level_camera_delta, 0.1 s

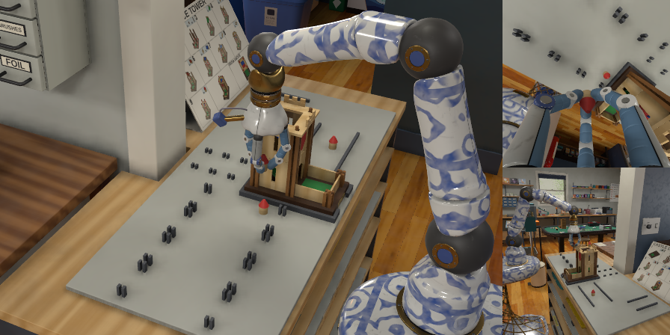R 59 792 1171, 2 100 2, 33 -2 94, 13, tips 0 -13 145, 13 8 146, -13 7 146. Base. Camera 991, 2 57 82, 100 -4 0

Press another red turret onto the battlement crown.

R526465542501512498502t500522487i470482476m531485477 B500500500
